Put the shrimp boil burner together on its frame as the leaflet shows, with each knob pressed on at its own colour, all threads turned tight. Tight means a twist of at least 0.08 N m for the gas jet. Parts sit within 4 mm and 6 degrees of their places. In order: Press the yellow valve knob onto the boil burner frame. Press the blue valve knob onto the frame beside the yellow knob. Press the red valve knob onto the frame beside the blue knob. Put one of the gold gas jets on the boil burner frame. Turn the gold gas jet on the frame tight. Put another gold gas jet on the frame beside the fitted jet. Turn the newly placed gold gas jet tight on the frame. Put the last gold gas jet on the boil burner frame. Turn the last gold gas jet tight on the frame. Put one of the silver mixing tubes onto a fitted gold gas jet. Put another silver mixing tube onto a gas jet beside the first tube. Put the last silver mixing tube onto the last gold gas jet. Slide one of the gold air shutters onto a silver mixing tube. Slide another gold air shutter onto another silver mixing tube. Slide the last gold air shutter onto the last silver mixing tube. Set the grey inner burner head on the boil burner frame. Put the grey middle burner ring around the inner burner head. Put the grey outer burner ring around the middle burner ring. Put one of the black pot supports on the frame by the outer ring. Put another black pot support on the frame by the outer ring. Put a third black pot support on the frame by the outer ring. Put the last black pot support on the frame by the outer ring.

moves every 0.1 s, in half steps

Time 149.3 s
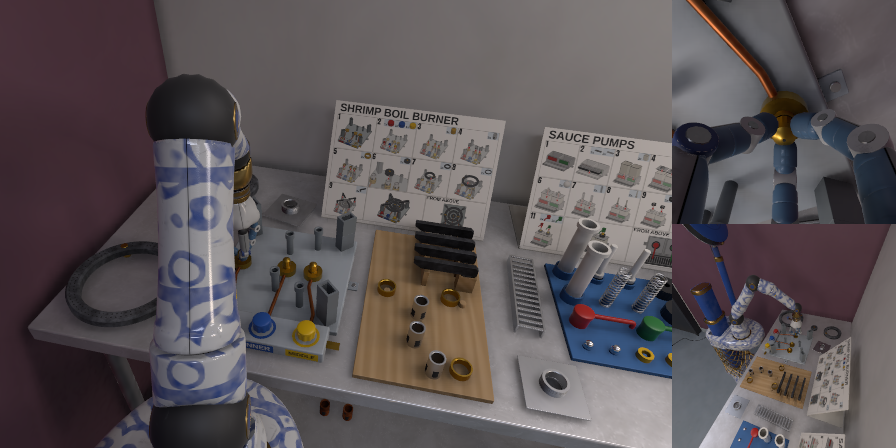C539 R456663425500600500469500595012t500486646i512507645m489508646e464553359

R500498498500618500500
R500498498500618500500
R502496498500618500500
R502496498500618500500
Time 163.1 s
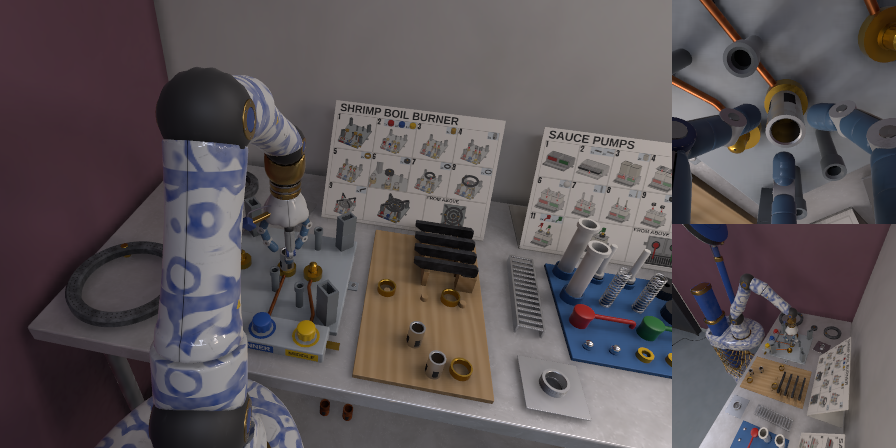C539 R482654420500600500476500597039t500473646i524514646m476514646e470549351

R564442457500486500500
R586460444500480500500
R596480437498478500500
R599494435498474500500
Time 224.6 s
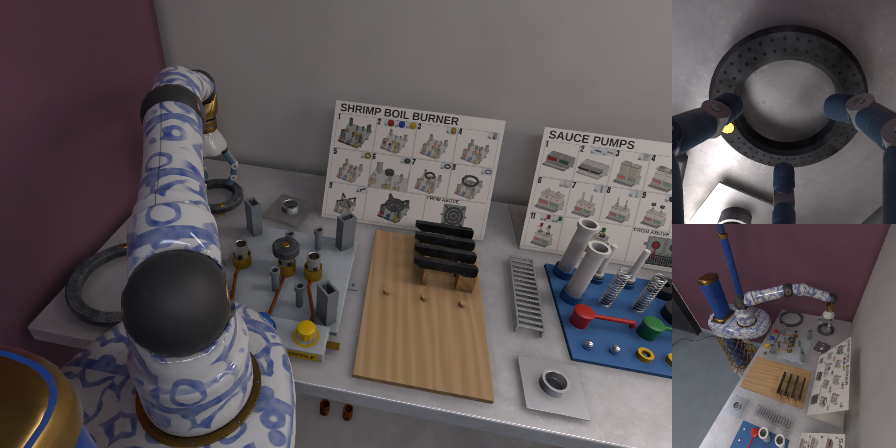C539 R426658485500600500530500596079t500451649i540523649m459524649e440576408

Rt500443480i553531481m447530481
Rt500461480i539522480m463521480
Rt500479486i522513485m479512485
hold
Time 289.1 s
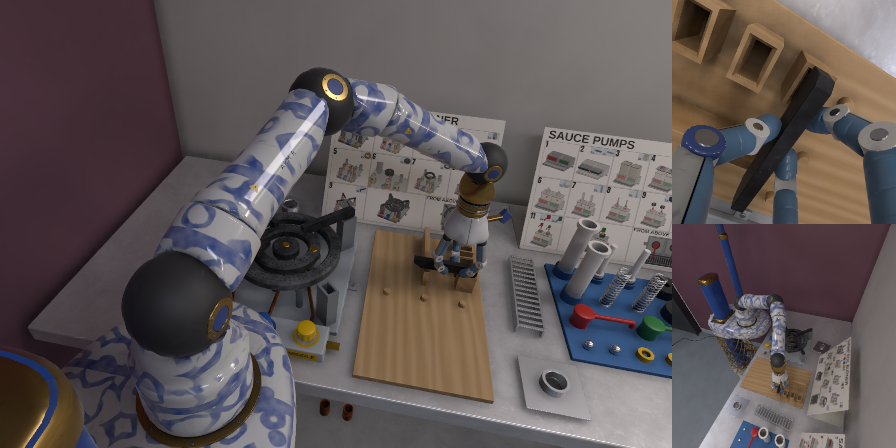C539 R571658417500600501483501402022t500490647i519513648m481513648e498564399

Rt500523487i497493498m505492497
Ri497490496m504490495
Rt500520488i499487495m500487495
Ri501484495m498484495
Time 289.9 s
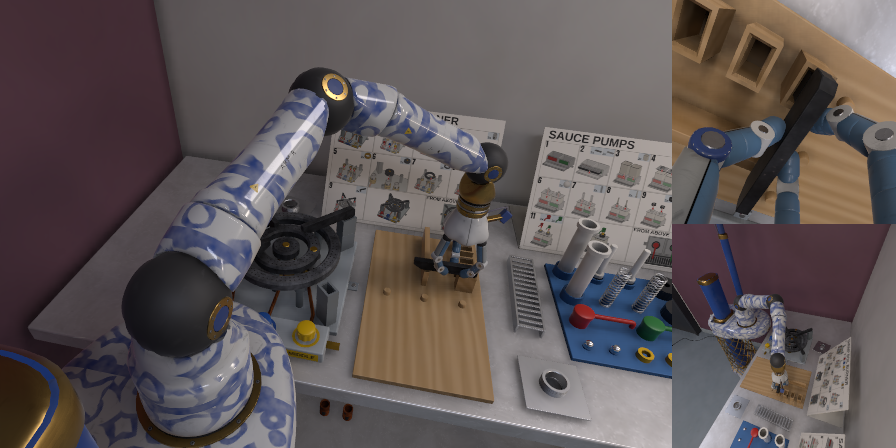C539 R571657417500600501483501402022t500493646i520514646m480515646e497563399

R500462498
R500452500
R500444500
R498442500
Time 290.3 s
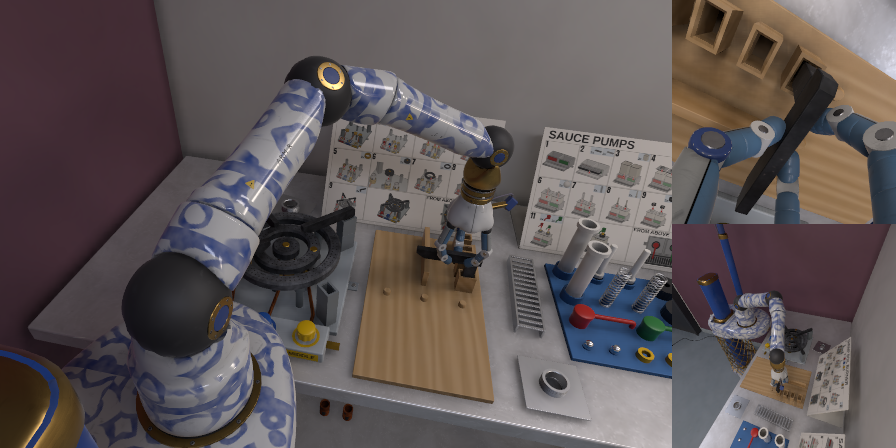C539 R571648417501600501483501402022t500493646i520515646m480515646e496558398

R496440498500496500500
R490440497498484500500
R473442491498448500500e472456487
R456448485500412500500e462442480
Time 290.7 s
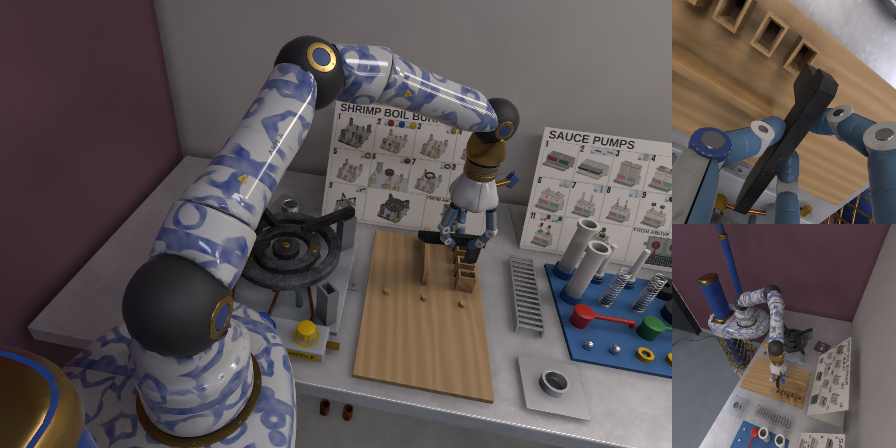C539 R568636416501600500500500400022t500493646i520515646m480515646e492551395

R446460482500394500500
R443474480498390500500
R448486482498390500500
R450492484498388498500
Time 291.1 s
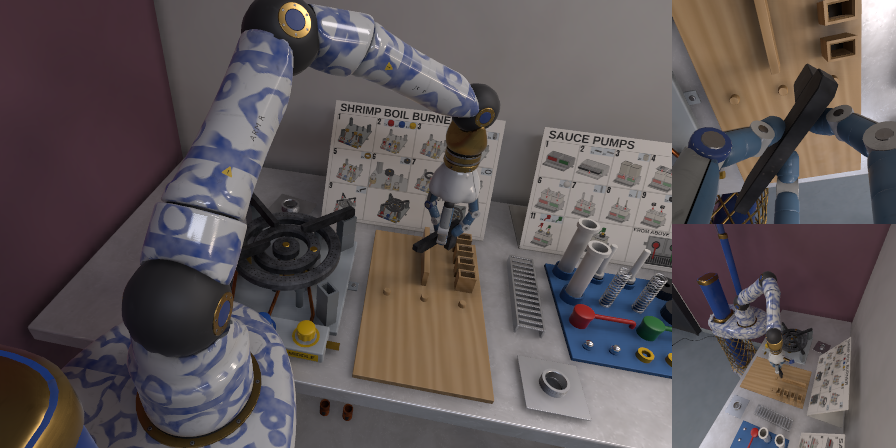C539 R557630412501600501571500429022t500493646i520515646m480515646e484537388

R452494485498388498500
R454496485496390498500
R456498487496392498500
R456498487498392500500
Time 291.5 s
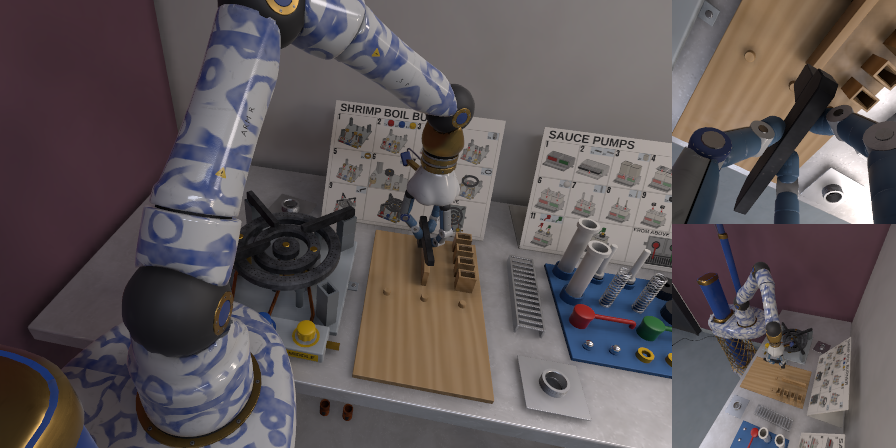C539 R547630409503600501600497504022t500493646i520514646m480515646e481527379

R458496485498390500500e492470461
R460496484496390498500e492472463
R458498489496392498500e496474460
R460498486498390498500e497474458
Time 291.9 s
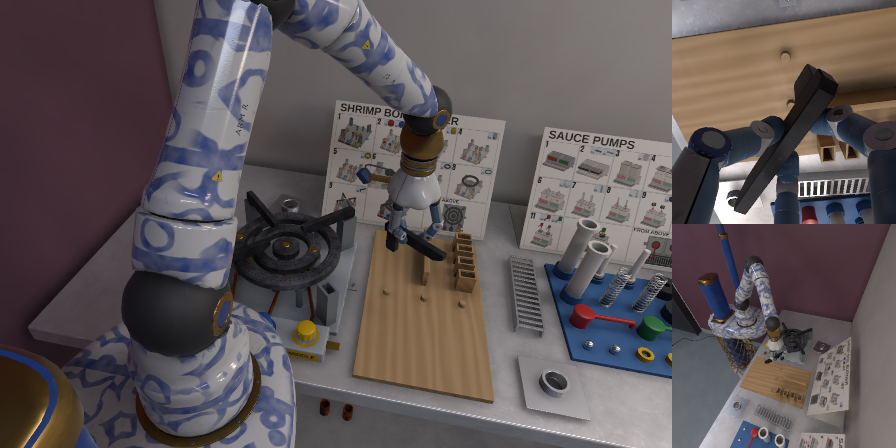C539 R538630406503600501566497575022t500493646i520514646m480515646e479521370

R460498486498390498500
R458496487496390498500
R458498487496392498500
R458498487496392498500
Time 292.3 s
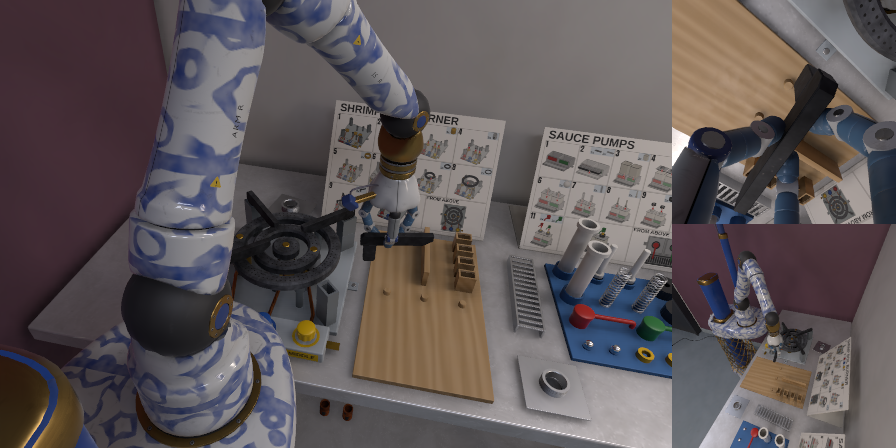C539 R531629404503600502500498600022t500493646i520514646m480515646e478516361

R458498485496392496500
R456496487496390496500
R454496485496390498500
R454498485496390498500
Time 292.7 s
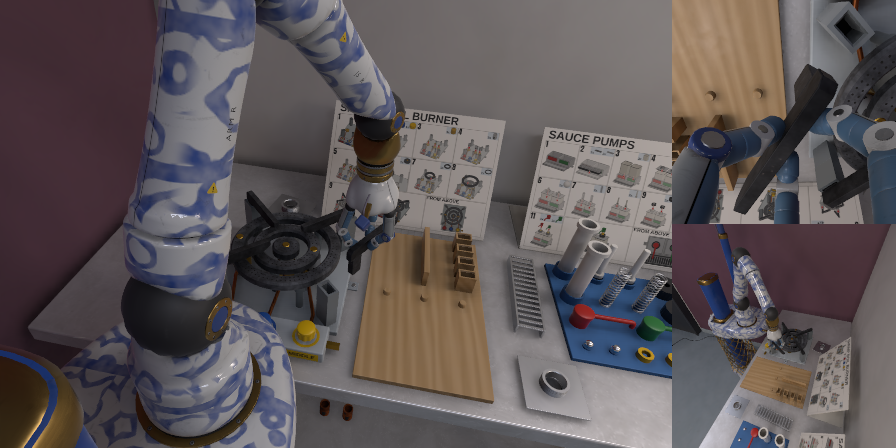C539 R520629400504600502421502561022t500493646i520514646m480515646e476513353

R452500483496392498500
R448500482496392496500
R441500480496390496500
R439502481496394498500
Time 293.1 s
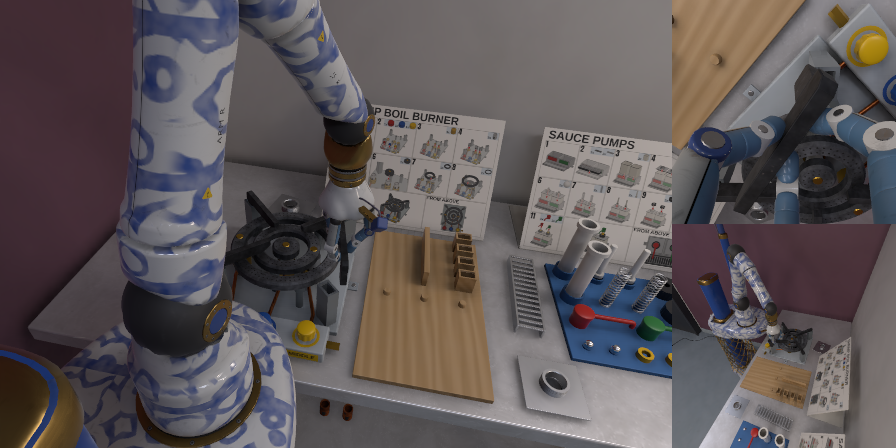C539 R509630396505600503401505485022t500493646i520514646m480515646e473510346

R446508482496416498500
R458514487498444498500
R477510493498472500500
hold
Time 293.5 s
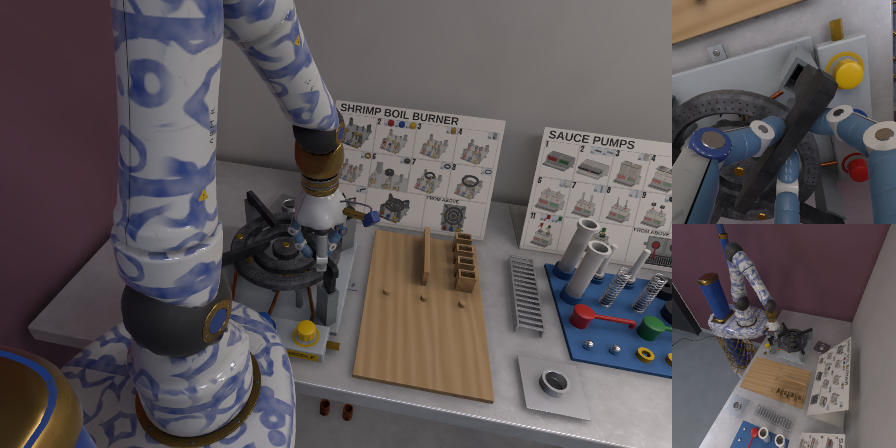C539 R500632394505600503418506444022t500493646i520514646m480515646e471509343

hold
R500498500
R500498502
R501500508500502502500
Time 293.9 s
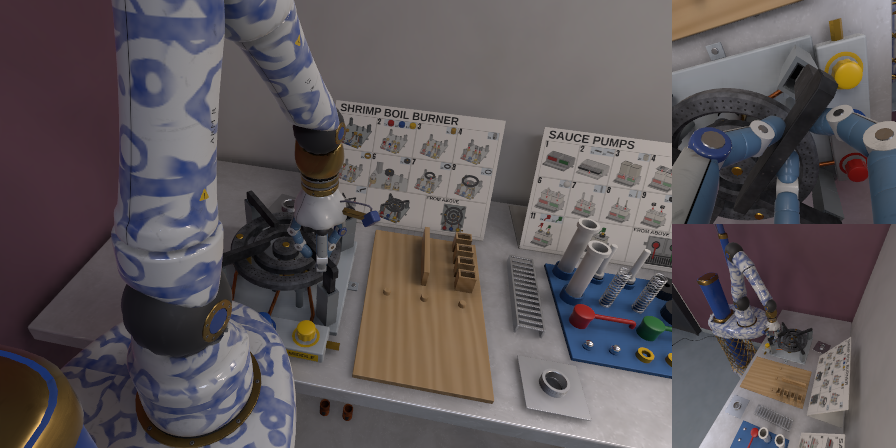C539 R500632394504600502418505443022t500493646i520514646m480515646e471510344

R500500514498504502500
R500502514498504502500
R499504508
R500506504
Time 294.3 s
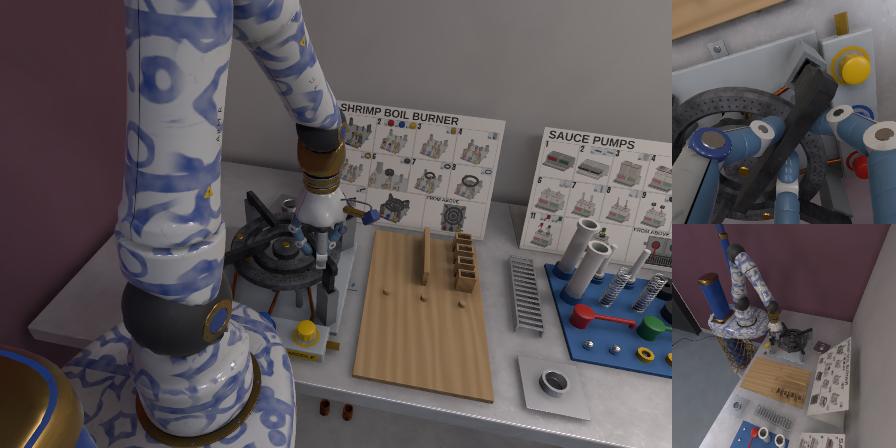C539 R500633396503600501417503444022t500493646i520514646m480515646e472510347

R500508500
R500510500
R500510500
R500506500
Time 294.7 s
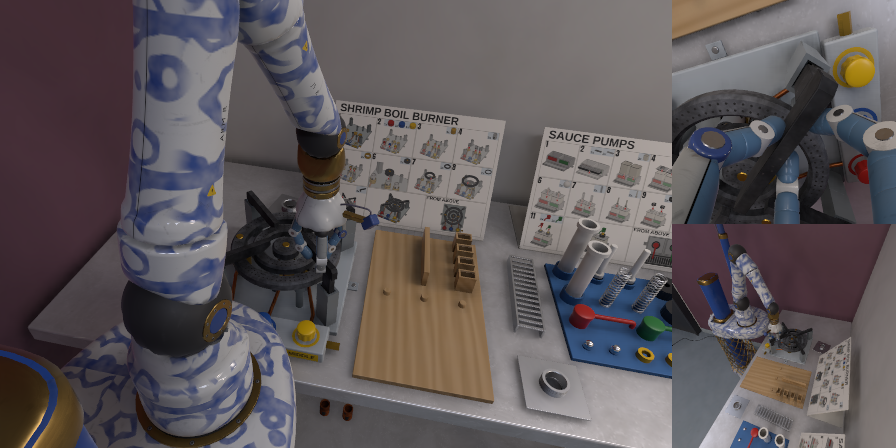C539 R500636396503600502417503444022t500493646i520514646m480515646e473511349

hold
hold
hold
R500506500
R500514500
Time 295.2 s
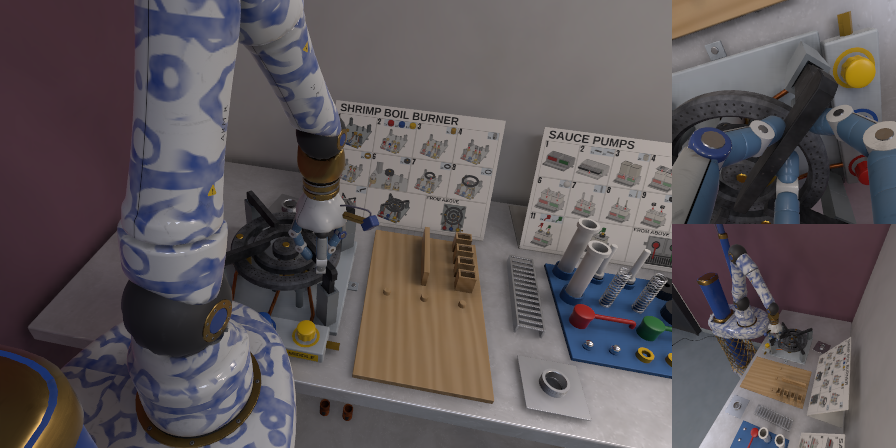C539 R500637396503600502417503444022t500493646i520514646m480515646e473511349

R500522500
R500526500
R500528500
R500526498
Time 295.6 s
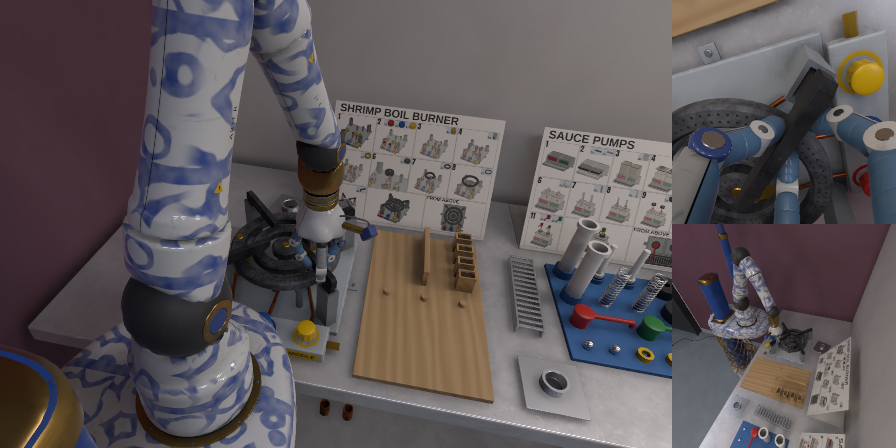C539 R500642396503600501417503444022t500493646i520514646m480515646e476513354

R500518498
R500510500
hold
hold
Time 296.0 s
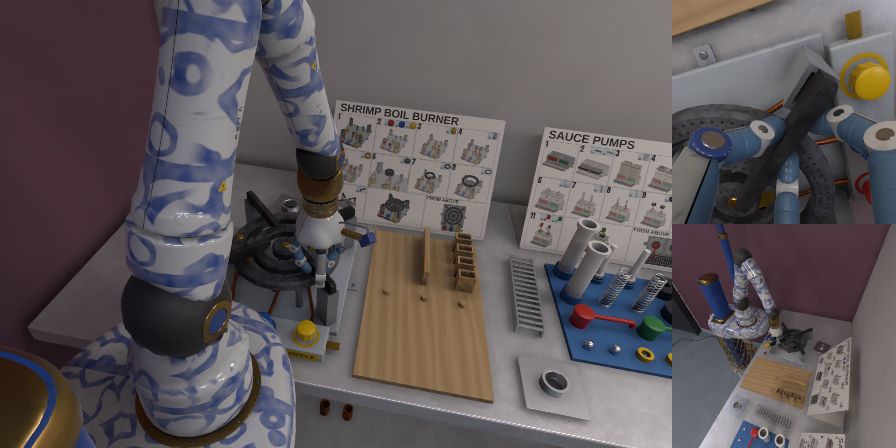C539 R500645396503600502417503444022t500493646i520514646m480515646e477514357

R500504500t500516491i500498500m500497500
Rt500505497i500499500m500499500
Rt500499500i501500500m499500500
Rt500498501
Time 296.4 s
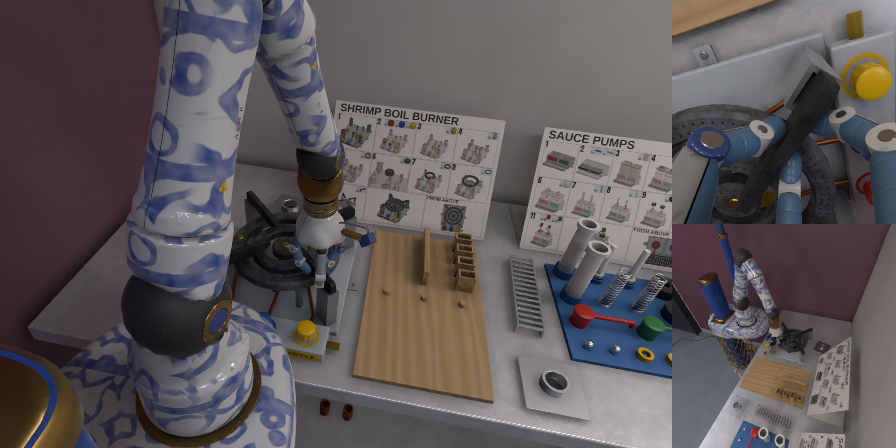C539 R500646396503600502417503444024t500492646i520516646m480517646e477514357

Rt500497500i502499500m497499500
Rt500498500i503500500m497500500
Rt500493499i507502500m493502500
Rt500481500i515505501m487504500
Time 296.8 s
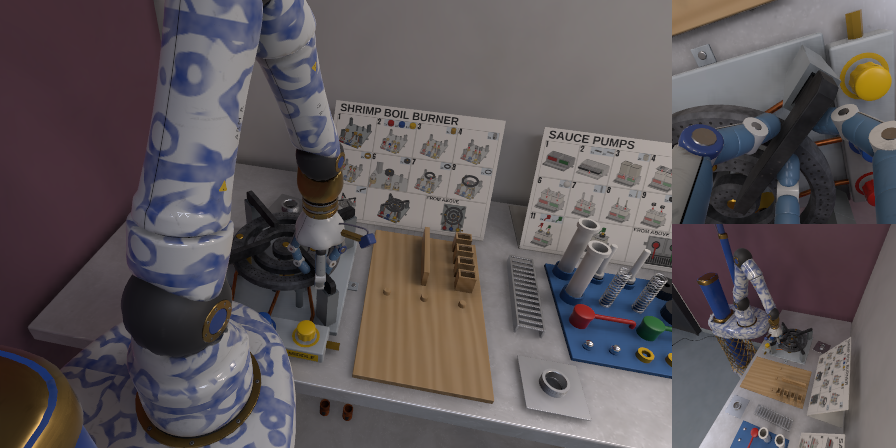C539 R500646396503600502417503444033t500486646i523517646m476518646e477514357

Rt500481500i517505501m488503500
Ri516505500m493501500
R500496500i512504500m499499500
R500478500i507502500m502498500
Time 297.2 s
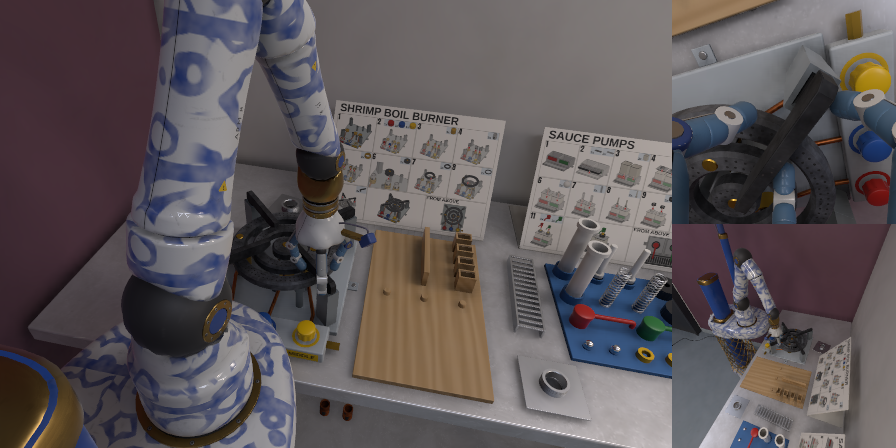C539 R500645396503600502417503444061t500469646i540522646m467519646e477514357

R500454498i496498500m504498500
R495426492i491497500m504498500
R492404485i490496500m504498500
R487396475i492497500m503498500
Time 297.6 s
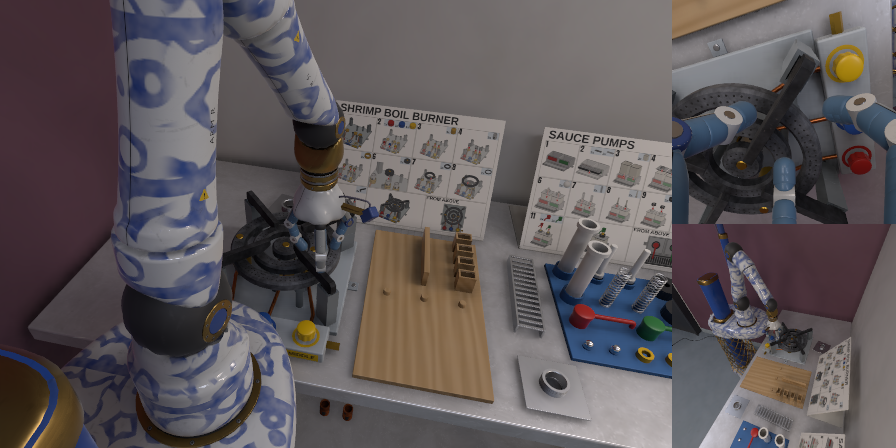C539 R499628394504600502417504444052t500469646i533519646m471517646e471509343

R484402470i494497500
R485424472i495497500
R487450477
R493476489
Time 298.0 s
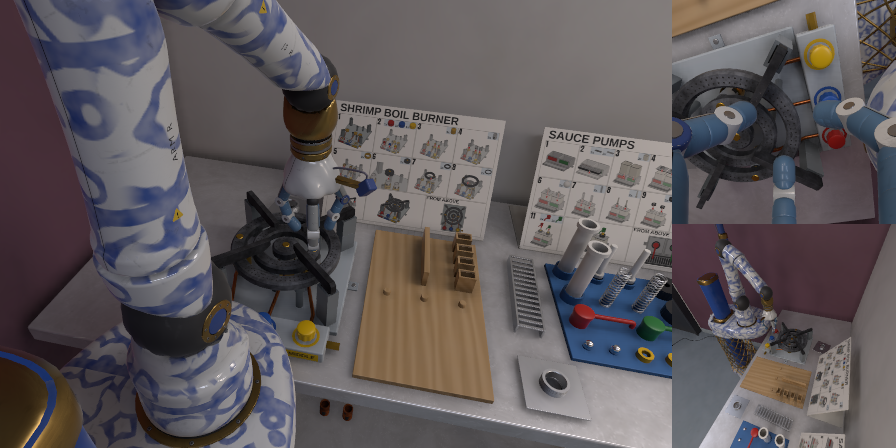C539 R496614388504600502417504444047t500469646i527516646m473516646e462508326

R498492496
hold
hold
hold
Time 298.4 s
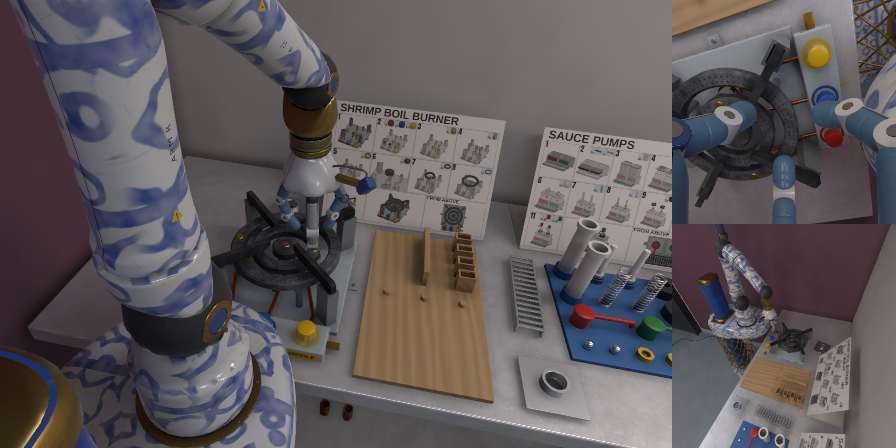C539 R496613388503600502417504444046t500469646i527516646m473516646e462508326

hold
hold
hold
hold
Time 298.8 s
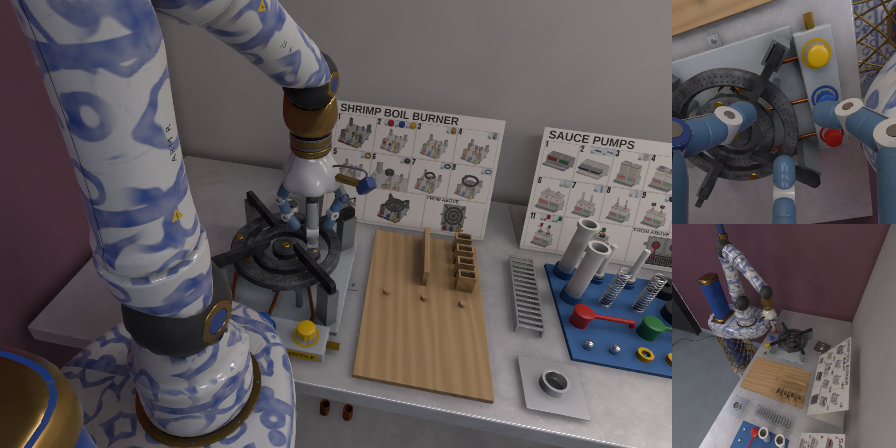C539 R496613388503600502417503444046t500469646i527516646m473516646e462508326

hold
hold
hold
hold
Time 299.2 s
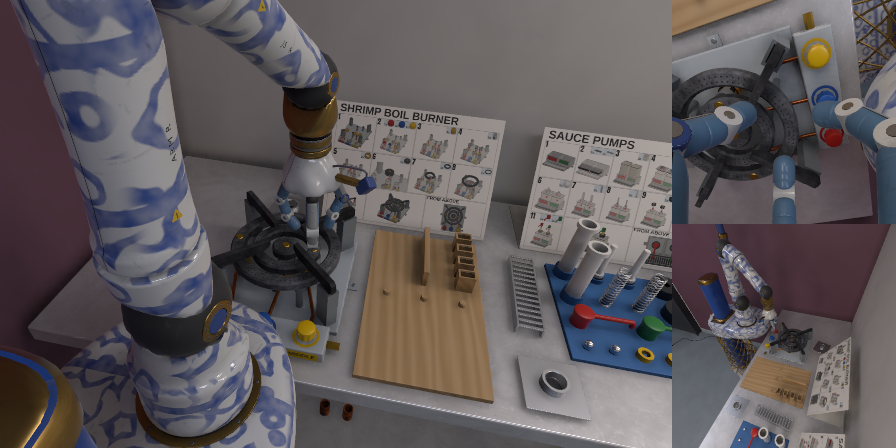C539 R496613388503600502417503444046t500469646i527516646m473516646e462508326

done
